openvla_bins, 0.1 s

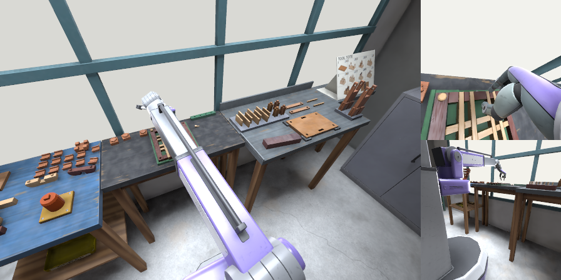R -246 -99 977, 0 73 68, 22 -66 71, 10, tips 15 28 122, 15 70 123, 6 36 87, -8 31 78, -18 32 70. Base. Camera 1487, 0 -73 -68

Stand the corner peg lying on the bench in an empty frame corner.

150 124 132 127 122 122 24 128 128 128 128 126 128 128 128 128 128 128 128 128 128 128 128 128 128
